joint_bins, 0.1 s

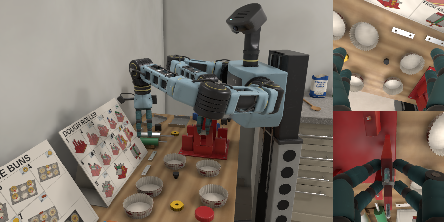R joints 99 16 -93 133 94 -86 47, 241 -5 129, 4 -2 -100, 35 94 0, 14, tips 19 -16 131, 19 14 130, -19 16 131, -19 -16 131. L joints 100 38 -86 90 98 -101 143, 503 162 222, 0 0 -100, 0 -100 0, 112, tips 19 66 131, 19 -66 131, -19 -66 131, -19 66 131. Torso joints 650. Base. Camera 483 1147 612, -6 -95 -32, -100 7 -2

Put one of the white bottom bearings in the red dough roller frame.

125 127 124 128 123 130 129 0 128 128 128 128 127 128 128 128 128 128 128 128 128 128 128 128 128 128 128 255 128 128 128 128 128 128 128 128 128 128 128 128 128 128 128 128
